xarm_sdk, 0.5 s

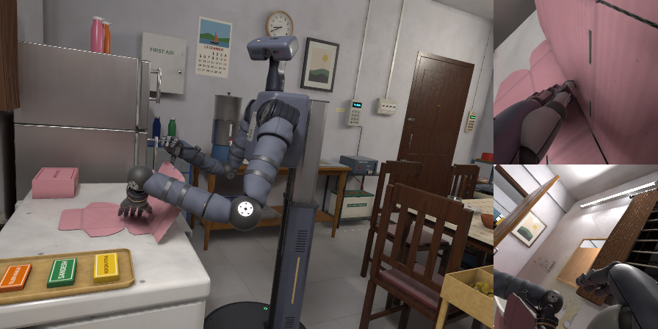R 418 26 1055, 4 87 -50, 2 50 87, 96, tips 12 -9 124, 21 106 124, 4 106 125, -13 107 122, -28 104 102. L 489 226 845, 0 5 -100, -29 96 5, 30, tips 55 -104 74, 27 -144 97, 4 -154 101, -18 -144 97, -39 -122 87. Base. Camera 313 1218 1281, -15 -97 -19, -99 13 10
right.set_servo_cartesian([418.2, 25.9, 1054.6, 120.0, 0.0, 177.4])
right.set_gripper_position(850)
right.move_thumb(11.6, -9.1, 123.7)
right.move_index(21.1, 105.7, 124.2)
right.move_middle(4.0, 106.4, 125.3)
right.move_ring(-12.5, 106.7, 121.6)
right.move_little(-28.2, 104.4, 102.2)
left.set_servo_cartesian([489.4, 226.1, 844.8, 177.2, 1.0, -163.4])
left.set_gripper_position(266)
left.move_thumb(55.0, -103.9, 74.0)
left.move_index(26.8, -144.0, 96.7)
left.move_middle(3.8, -153.9, 101.3)
left.move_ring(-18.2, -144.4, 97.3)
left.move_little(-39.3, -121.7, 87.0)
base.move(0.0, 0.0, 0.0)

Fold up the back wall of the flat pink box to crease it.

right.set_servo_cartesian([371.3, 2.5, 1004.4, 126.0, 0.0, 183.2])
right.move_thumb(13.0, -11.0, 123.1)
right.move_index(21.1, 105.6, 124.2)
right.move_ring(-12.6, 106.7, 121.6)
right.move_little(-28.2, 104.3, 102.2)
left.set_servo_cartesian([485.0, 228.5, 835.7, 174.0, 0.1, -164.5])
left.set_gripper_position(133)
left.move_thumb(55.9, -103.5, 74.2)
left.move_index(26.8, -143.3, 96.4)
left.move_middle(11.4, -134.8, 118.2)
left.move_ring(-18.1, -144.4, 97.2)
left.move_little(-39.7, -123.3, 84.5)
base.move(-0.1, 0.0, 0.0)
